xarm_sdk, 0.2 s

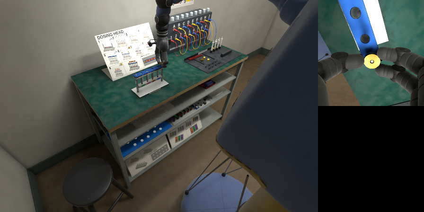R 713 -94 942, 0 0 -100, 89 -45 0, 18, tips 0 -22 159, 15 19 160, -15 18 161. Base. Camera 26 554 1474, 54 -49 -68, -67 -74 -1
arm.set_servo_cartesian([712.7, -94.4, 942.2, -180.0, 0.0, 63.4])
arm.set_gripper_position(102)
arm.move_thumb(0.0, -22.3, 159.2)
arm.move_index(15.2, 18.6, 160.3)
arm.move_middle(-15.2, 18.4, 160.7)
base.move(0.0, 0.0, 0.0)

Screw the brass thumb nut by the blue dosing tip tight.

arm.set_servo_cartesian([713.2, -93.6, 941.3, -179.9, 0.0, 44.3])
arm.set_gripper_position(86)
arm.move_thumb(0.0, -19.0, 157.2)
arm.move_index(15.2, 18.5, 159.7)
arm.move_middle(-15.2, 17.1, 159.2)
